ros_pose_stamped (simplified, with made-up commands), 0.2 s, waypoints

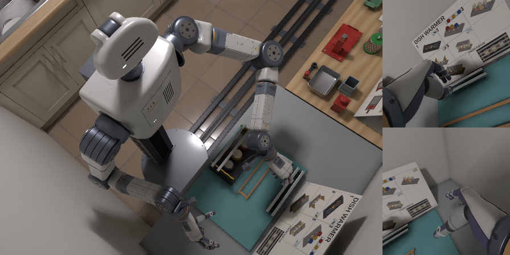R 472 -245 206, 57 42 -70, 57 -82 -2, 96, tips 15 -11 123, 23 104 125, 7 105 125, -10 40 66, -22 39 60. L 593 64 143, 22 -8 -97, -97 10 -22, 15, tips 15 -32 124, 24 -62 125, 7 -62 126, -10 -39 65, -22 -39 59. Base. Camera 510 -263 1421, -25 24 -94, 84 54 -9
right_pose: {position: {x: 0.4715, y: -0.2446, z: 0.2061}, orientation: {x: -0.881, y: -0.274, z: -0.365, w: 0.126}}
right_gripper: {position: 0.0960}
right_thumb: {thumb_x: 0.0148, thumb_y: -0.0109, thumb_z: 0.1234}
right_index: {index_x: 0.0233, index_y: 0.1040, index_z: 0.1249}
right_middle: {middle_x: 0.0066, middle_y: 0.1047, middle_z: 0.1254}
right_ring: {ring_x: -0.0101, ring_y: 0.0405, ring_z: 0.0661}
right_little: {little_x: -0.0215, little_y: 0.0387, little_z: 0.0597}
left_pose: {position: {x: 0.5934, y: 0.0636, z: 0.1430}, orientation: {x: -0.662, y: 0.741, z: -0.103, w: 0.054}}
left_gripper: {position: 0.0152}
left_thumb: {thumb_x: 0.0151, thumb_y: -0.0317, thumb_z: 0.1244}
left_index: {index_x: 0.0241, index_y: -0.0617, index_z: 0.1250}
left_middle: {middle_x: 0.0065, middle_y: -0.0621, middle_z: 0.1256}
left_ring: {ring_x: -0.0099, ring_y: -0.0394, ring_z: 0.0652}
left_little: {little_x: -0.0217, little_y: -0.0390, little_z: 0.0593}
base: {forward: 0.0000, left: 0.0000, turn_left: 0.000}

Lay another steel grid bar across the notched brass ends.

right_pose: {position: {x: 0.4713, y: -0.2446, z: 0.2067}, orientation: {x: -0.881, y: -0.274, z: -0.365, w: 0.126}}
right_thumb: {thumb_x: 0.0148, thumb_y: -0.0111, thumb_z: 0.1239}
right_index: {index_x: 0.0233, index_y: 0.1041, index_z: 0.1252}
right_middle: {middle_x: 0.0066, middle_y: 0.1049, middle_z: 0.1254}
right_ring: {ring_x: -0.0101, ring_y: 0.0406, ring_z: 0.0662}
right_little: {little_x: -0.0213, little_y: 0.0386, little_z: 0.0597}
left_pose: {position: {x: 0.6241, y: 0.0602, z: 0.1104}, orientation: {x: -0.662, y: 0.738, z: -0.114, w: 0.064}}
left_gripper: {position: 0.0156}
left_thumb: {thumb_x: 0.0147, thumb_y: -0.0309, thumb_z: 0.1245}
left_middle: {middle_x: 0.0064, middle_y: -0.0615, middle_z: 0.1255}
left_ring: {ring_x: -0.0099, ring_y: -0.0404, ring_z: 0.0660}
left_little: {little_x: -0.0207, little_y: -0.0391, little_z: 0.0584}
base: {forward: 0.0000, left: 0.0002, turn_left: 0.000}
